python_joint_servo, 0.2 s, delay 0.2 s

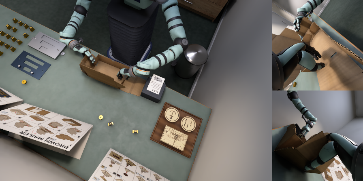R joints 48 14 -10 79 109 -66 -55, 602 11 81, 32 68 -66, 6 68 73, 81, tips 12 -11 103, 17 90 104, 3 89 105. L joints 56 59 -36 86 119 -78 -34, 581 235 41, 14 -1 -99, -19 98 -4, 19, tips 13 -22 104, 17 -53 105, 3 -54 105. Torso joints 175. Base. Camera 977 441 1022, -34 -9 -93, -46 88 8
right.servo_j([0.832, 0.247, -0.172, 1.383, 1.901, -1.155, -0.955])
right.gripper.move(0.081)
right.move_thumb(0.012, -0.011, 0.103)
right.move_index(0.017, 0.090, 0.104)
right.move_middle(0.003, 0.089, 0.105)
left.servo_j([0.985, 1.033, -0.628, 1.495, 2.075, -1.360, -0.599])
left.gripper.move(0.019)
left.move_thumb(0.013, -0.022, 0.104)
left.move_index(0.017, -0.053, 0.105)
left.move_middle(0.003, -0.054, 0.105)
torso.move(0.175)
base.move(0.000, 0.000, 0.000)

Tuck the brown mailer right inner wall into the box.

right.servo_j([0.833, 0.247, -0.172, 1.381, 1.901, -1.156, -0.956])
right.move_thumb(0.013, -0.011, 0.103)
left.servo_j([1.040, 0.988, -0.714, 1.528, 2.034, -1.357, -0.377])
left.gripper.move(0.053)
left.move_thumb(0.013, -0.007, 0.104)
left.move_index(0.017, -0.071, 0.105)
left.move_middle(0.003, -0.072, 0.105)
